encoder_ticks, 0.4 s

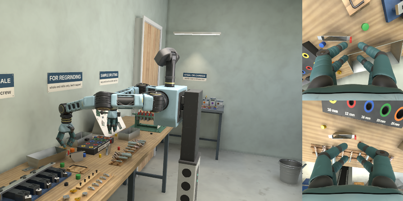R joints 93 18 -99 93 -88 82 -26, 446 -7 163, 0 -1 -100, 21 -98 1, 21, tips 18 -19 131, 19 19 131, -19 19 131, -19 -19 131. L joints 93 32 -113 54 -75 74 80, 605 292 118, 0 0 -100, 50 87 0, 22, tips 19 19 131, 19 -19 131, -19 -19 131, -19 19 131. Torso joints 779. Base. Camera -320 1552 623, 30 -94 -14, -95 -31 5
3102,2247,927,3109,1048,2986,1747,21,18,-19,131,19,19,131,-19,19,131,-19,-19,131,3104,2418,758,2667,1194,2887,2953,22,19,19,131,19,-19,131,-19,-19,131,-19,19,131,779,0,0,2048

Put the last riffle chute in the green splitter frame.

3038,2265,875,3117,979,2918,1750,22,18,-19,131,19,19,131,-19,19,131,-19,-19,131,3081,2407,756,2664,1190,2865,2961,22,19,20,130,19,-20,131,-19,-19,131,-19,19,131,779,0,0,2048
